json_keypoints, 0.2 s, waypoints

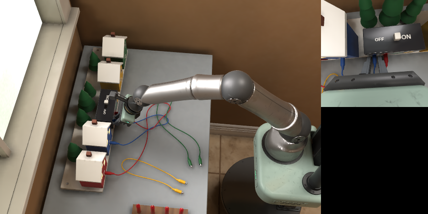R 702 -30 56, 50 0 -87, -1 -100 0, 19. Camera 463 724 1441, 5 -51 -86, -100 -9 0
{"arm": {"points": [642.1, -29.6, 160.1, 702.4, -10.3, 56.2, 701.9, -49.4, 56.1]}}

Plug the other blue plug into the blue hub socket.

{"arm": {"points": [640.3, -29.6, 161.5, 700.1, -7.4, 57.4, 699.5, -52.3, 57.2]}}
